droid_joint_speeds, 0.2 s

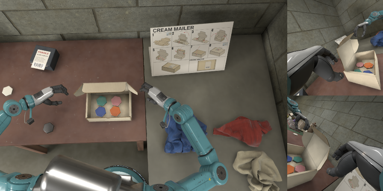R joints 35 51 -28 113 82 -37 -14, 526 -161 211, 30 50 -81, 61 56 57, 41, tips 15 19 124, 21 75 126, 4 75 126. L joints 28 69 -29 110 116 -33 -32, 486 237 193, 16 -54 -82, -71 52 -48, 42, tips 15 -18 124, 21 -75 125, 4 -75 125. Torso joints 292. Base. Camera 123 -182 1384, 32 3 -95, 7 -100 0

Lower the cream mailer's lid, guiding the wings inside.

[0.12, -0.25, -0.01, -0.60, 0.54, -0.14, -0.10, 0.57, 0.000, 0.000, 0.000, 0.000, 0.000, 0.000, 0.000, 0.000, 0.000, 0.07, -0.13, -0.11, -0.13, -0.12, 0.36, 0.57, 0.56, 0.000, 0.000, 0.000, 0.000, 0.000, 0.000, 0.000, 0.000, 0.000, 0.000, 0.000, 0.000, 0.00]
